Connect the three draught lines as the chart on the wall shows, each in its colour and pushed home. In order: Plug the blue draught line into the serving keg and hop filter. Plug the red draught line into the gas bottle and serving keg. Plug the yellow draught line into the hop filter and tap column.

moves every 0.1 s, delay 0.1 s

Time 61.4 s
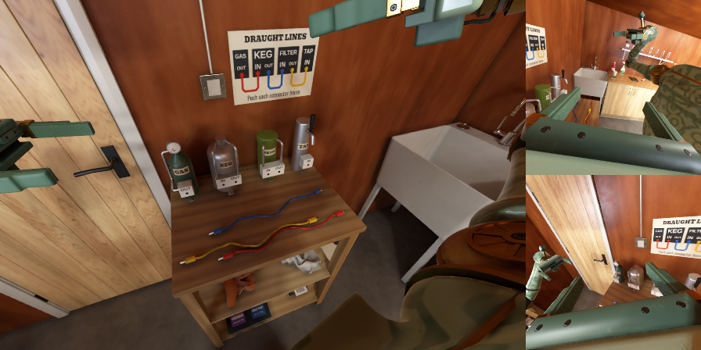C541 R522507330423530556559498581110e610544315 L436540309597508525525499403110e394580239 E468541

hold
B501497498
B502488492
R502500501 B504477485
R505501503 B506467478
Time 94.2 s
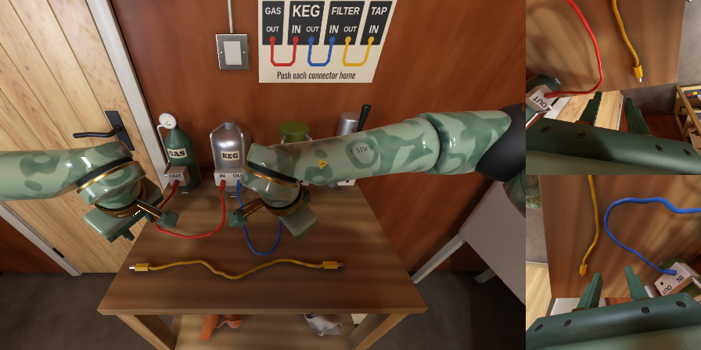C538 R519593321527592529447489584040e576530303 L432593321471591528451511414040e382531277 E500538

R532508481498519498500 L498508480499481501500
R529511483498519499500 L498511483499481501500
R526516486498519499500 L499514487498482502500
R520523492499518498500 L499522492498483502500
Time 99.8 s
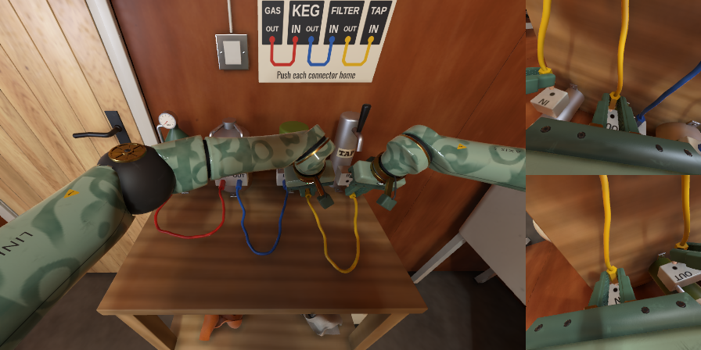C538 R562600357483590541402482498016e619539281 L532600358516590541402517500016e458543303 E500538

hold
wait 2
R502499502 L498499502
R503499505 L497499505
R503499508499500500500 L496499508
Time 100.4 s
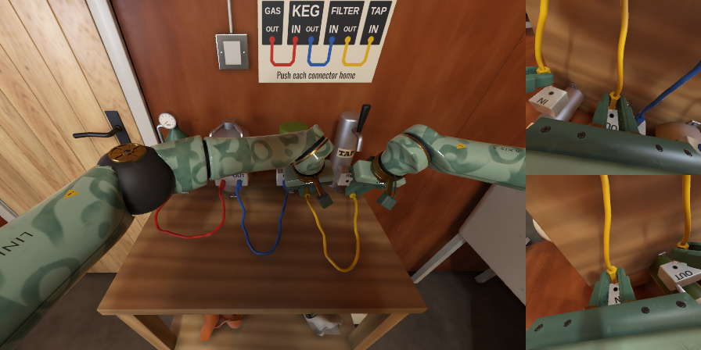C538 R562600358483590540402482498016e618539281 L531600359516590541402517499016e458543303 E500538

R504500509 L495499509
R503500508 L496499508
R501499507 L498499506
R500498506500500499500 L500499505
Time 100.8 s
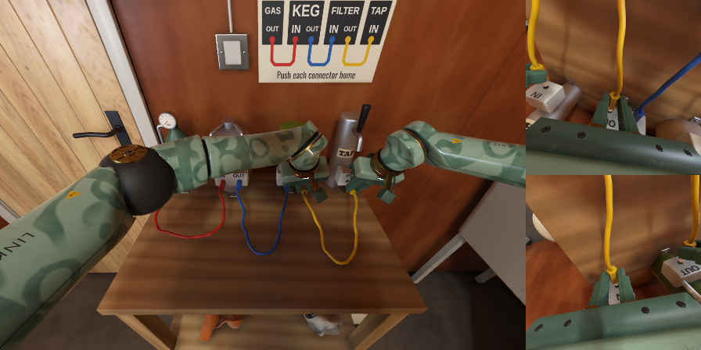C538 R564600362483590540402482498016e616540283 L529600363516590541402517499016e459544302 E500538

R500499505 L500499505
R500499504 L500500504
R500499503 L500499504501500500500
hold
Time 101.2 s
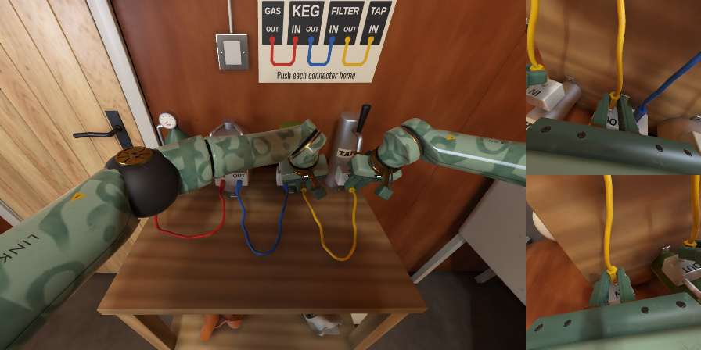C538 R563600364484591539401483498016e615539284 L530600365516590541402517499016e460544302 E500538

hold
hold
R500499505 L500499505
R500499508 L500499509
R500499510 L500499511
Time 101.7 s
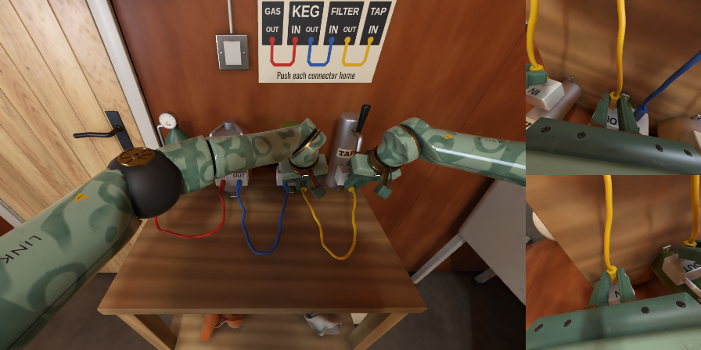C538 R563600365484591539401483498016e615540285 L529600366515590541401517499016e461544302 E500538

R500499510 L500499510
R501499512 L500499513
R501500513 L500499514
R500500511 L500499511
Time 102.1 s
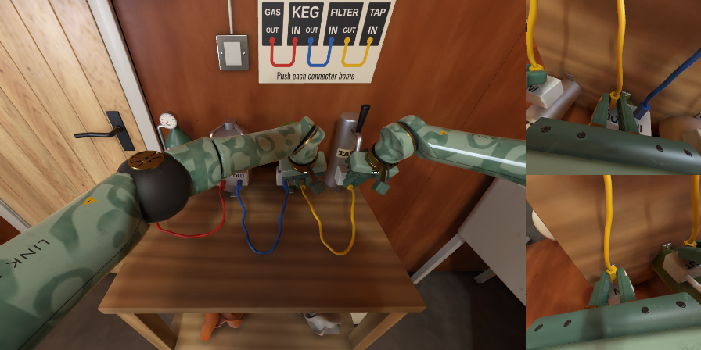C538 R563600367484591537401483498016e613540287 L530600368515591539401517499016e464545302 E500538

R500499509 L500499510503500499500
R500499505 L501499507
R500499501 L500499502
R500499499 L500499500
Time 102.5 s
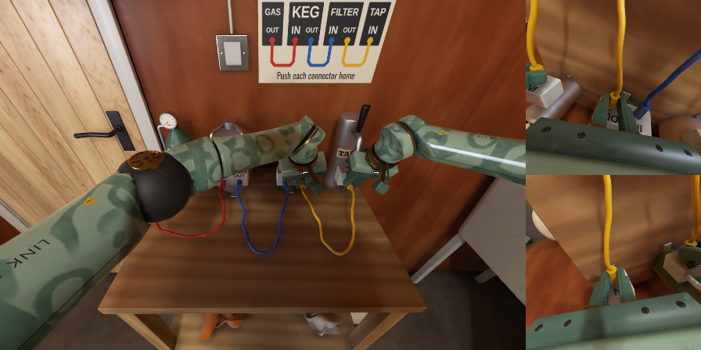C538 R563600367484591538401483498016e613540287 L530600368515590540401517499016e464545301 E500538

R500499497 L500499498
R500499497 L500499497
hold
hold
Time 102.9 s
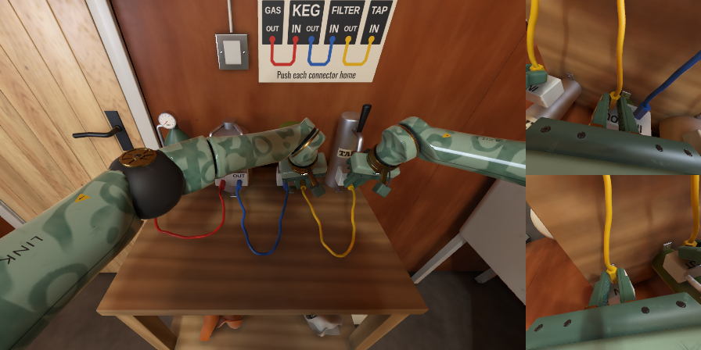C538 R563600366484590539401483498016e614540285 L529600367516589542402518500016e462544301 E500538

R500499500 L500499500
R500499502499500500524 L500499502500500500524
L500499503
hold
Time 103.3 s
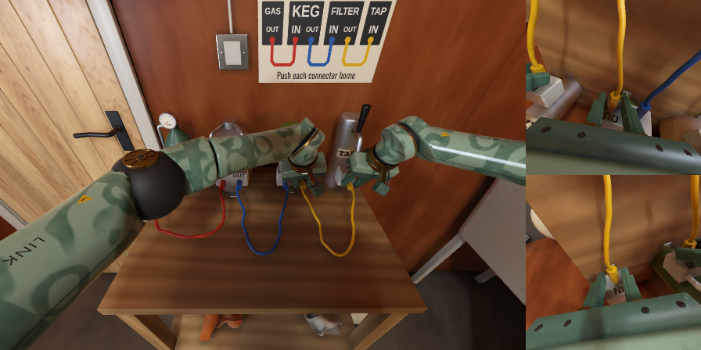C538 R564600367484591539401483498040e613540286 L530600368516590542402518500040e462545302 E500538

hold
R499498498 L500498497
R499494493 L499494492e494499503
R500488486501501500500 L496489486499499501500
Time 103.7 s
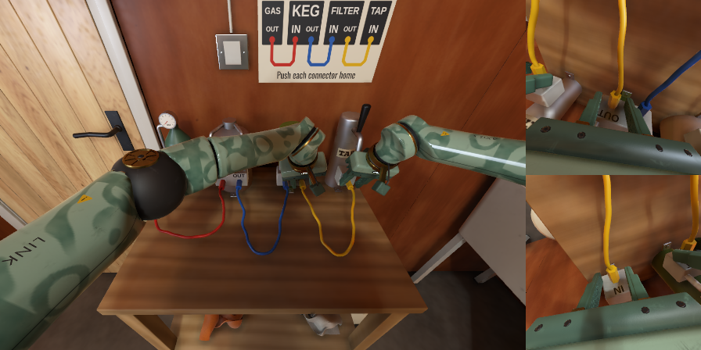C538 R563600366484591539401483498040e613540286 L530599367516590542402517500040e463545301 E500538

R500482480501502499500 L490482480499498501500
R499478475500503499500 L483477476500497502500
R498478473499504498500 L473478473500496502500
R499481472499504498500 L465481472499496502500
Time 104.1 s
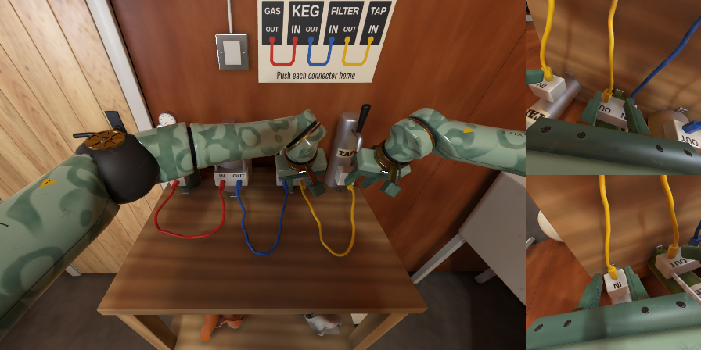C538 R563591356487591540401485502040e619535280 L523591357512590542401516495040e449537304 E500538

R498483471500503498500 L460483471498496502500
R498485471500503498500 L458485471498496503500
R499486471500504498500 L457486472499496503500e458486495
R498487472499504498500 L457487472499496502500
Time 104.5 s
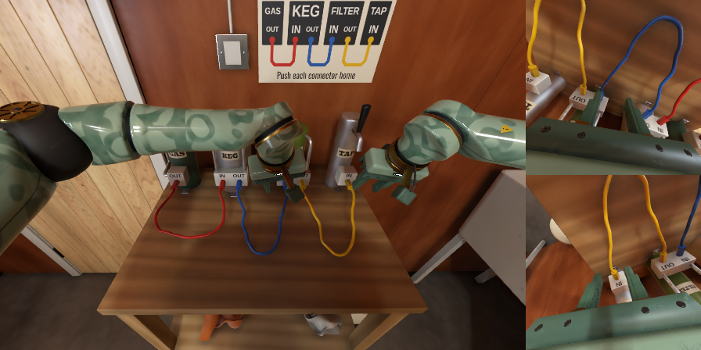C538 R563585346491591541401487507040e622532276 L508585347508590542401513490040e435531304 E500538

R498487472499504498500 L457487472499496502500
R498487472500504498500 L458487473499496503500
R499487473500503499500 L460487474498496503500
R499488476499503499500 L464489476498497502500
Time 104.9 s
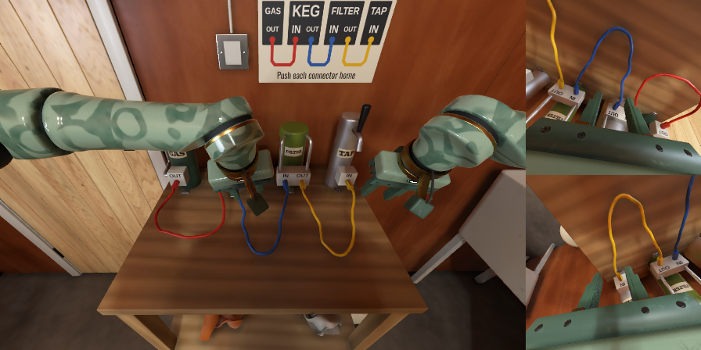C538 R563580334496591542401490512040e625529271 L490579335503591542402511485040e418525299 E500538

R499492483 L473492482499497502500
R499495489499501499500 L483495489
R500497495500501499500 L492497495
hold
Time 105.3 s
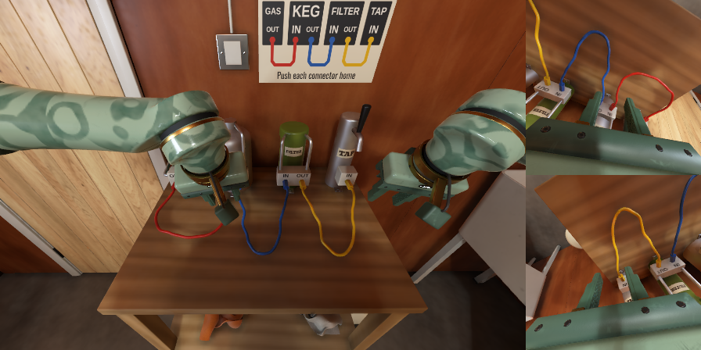C538 R562577327498591541402491515040e626527268 L480576329501591542402509481040e408522294 E500538

hold
hold
R500500499 L500500499
hold
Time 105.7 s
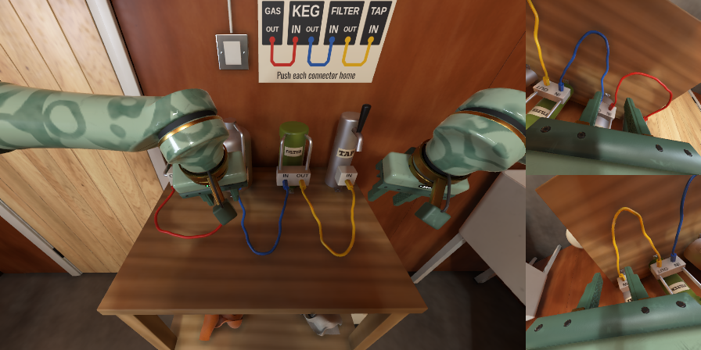C538 R562576327499591542402492515040e626527268 L479576328500591541402509481040e407521294 E500538

hold
hold
hold
hold
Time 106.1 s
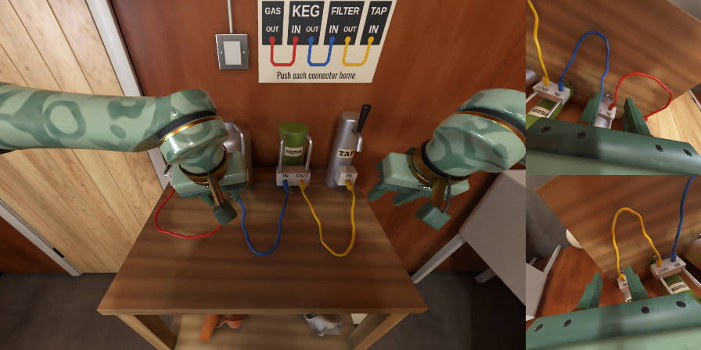C538 R562577327499591542402492515040e626527268 L479576328500591541402509481040e407521294 E500538

done
